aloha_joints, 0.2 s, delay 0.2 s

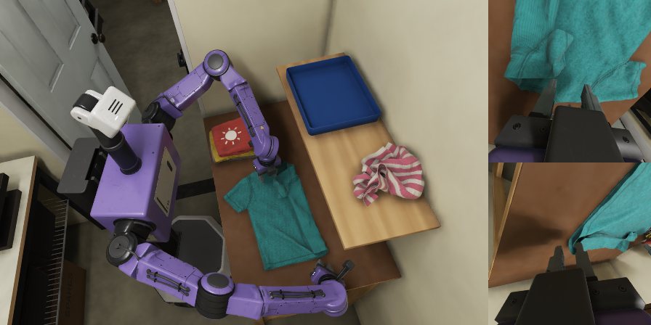R joints 100 27 41 48 13 -77 134, 656 -214 58, 3 62 -79, -85 42 31, 23. L joints 119 35 53 109 -50 -77 22, 464 128 83, 0 -1 -100, -89 -46 0, 46. Torso joints 718. Base. Camera 490 -502 1223, -9 52 -85, 100 4 -8
[2.084, 0.606, 0.932, 1.908, -0.873, -1.345, 0.381, 0.49, 1.752, 0.476, 0.715, 0.831, 0.231, -1.352, 2.335, 0.25, 0.718, 0.000, 0.000, 0.000]

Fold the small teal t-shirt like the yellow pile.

[2.110, 0.620, 0.943, 1.932, -0.841, -1.380, 0.375, 0.49, 1.751, 0.476, 0.715, 0.832, 0.230, -1.349, 2.334, 0.25, 0.719, 0.000, 0.000, -0.001]
